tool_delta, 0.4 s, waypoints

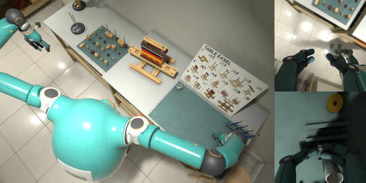R 493 1095 73, 1 100 -1, 70 -1 -72, 3, tips 0 -12 129, 12 11 130, -12 6 129. L -562 801 579, 0 100 0, 95 0 -33, 30, tips 0 25 146, 12 -23 147, -12 -23 147. Base. Camera 1102, -2 93 36, 100 2 0

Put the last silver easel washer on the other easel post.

R500500494500500500497t500503499i500497499m500500500 L499500500499501500499t500501500i500500500m500500500 B500500500
